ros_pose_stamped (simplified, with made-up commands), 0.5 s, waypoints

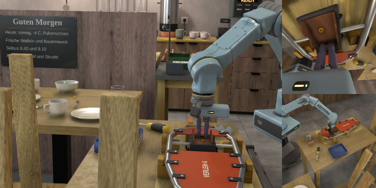R 605 325 75, 1 0 -100, 93 -38 1, 9. Base. Camera 1077 1417 445, -25 -95 -21, -97 25 2
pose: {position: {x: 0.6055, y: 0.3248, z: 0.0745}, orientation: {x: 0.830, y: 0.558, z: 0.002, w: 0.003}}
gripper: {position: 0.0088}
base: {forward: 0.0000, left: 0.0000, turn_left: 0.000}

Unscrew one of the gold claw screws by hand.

pose: {position: {x: 0.6050, y: 0.3296, z: 0.0746}, orientation: {x: 0.410, y: 0.912, z: 0.001, w: 0.005}}
gripper: {position: 0.0001}
base: {forward: 0.0001, left: 0.0001, turn_left: 0.000}
